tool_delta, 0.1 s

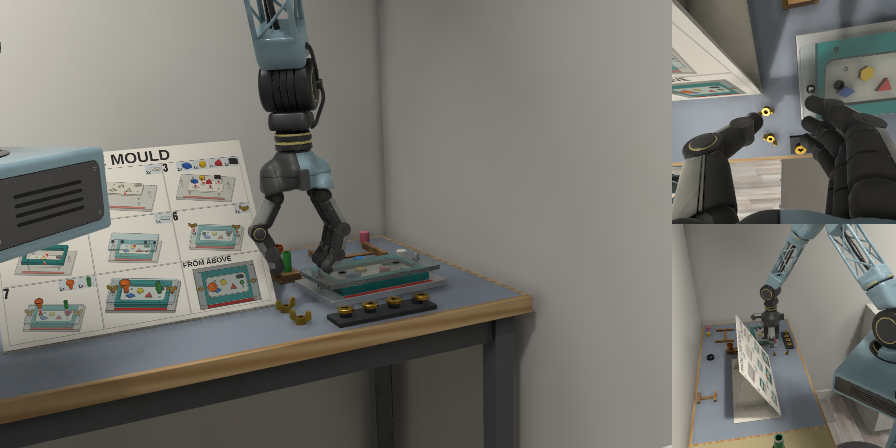R -72 316 1226, 1 100 0, 96 -1 28, 52, tips 0 -41 176, 30 35 178, 0 35 178, -30 35 178. Camera 1198, -1 21 98, 100 5 0

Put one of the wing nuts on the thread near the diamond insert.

R490478501500500473498t500503500i500500500m500500500r500500500
